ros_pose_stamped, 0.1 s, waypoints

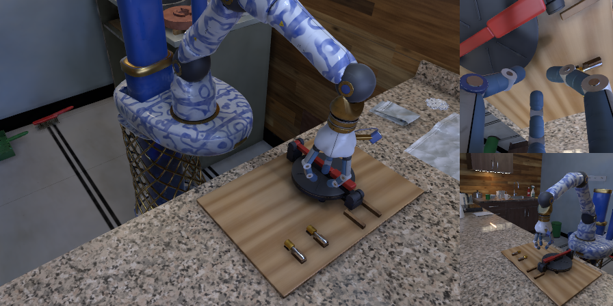R 565 -52 953, -6 -4 -100, 36 -93 2, 30, tips 0 -24 146, 19 11 146, -19 12 146. Base. Camera 842 -675 1583, -51 55 -66, 73 68 1
pose: {position: {x: 0.5653, y: -0.0520, z: 0.9530}, orientation: {x: 0.983, y: 0.181, z: -0.033, w: 0.017}}
gripper: {position: 0.0297}
thumb: {thumb_x: 0.0000, thumb_y: -0.0236, thumb_z: 0.1464}
index: {index_x: 0.0193, index_y: 0.0112, index_z: 0.1461}
middle: {middle_x: -0.0194, middle_y: 0.0116, middle_z: 0.1461}
base: {forward: 0.0000, left: 0.0000, turn_left: 0.000}

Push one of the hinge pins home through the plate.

pose: {position: {x: 0.5886, y: -0.1035, z: 0.9472}, orientation: {x: 0.887, y: 0.461, z: -0.011, w: 0.013}}
gripper: {position: 0.0303}
thumb: {thumb_x: 0.0000, thumb_y: -0.0235, thumb_z: 0.1464}
index: {index_x: 0.0199, index_y: 0.0113, index_z: 0.1462}
middle: {middle_x: -0.0199, middle_y: 0.0117, middle_z: 0.1462}
base: {forward: 0.0003, left: 0.0003, turn_left: 0.000}
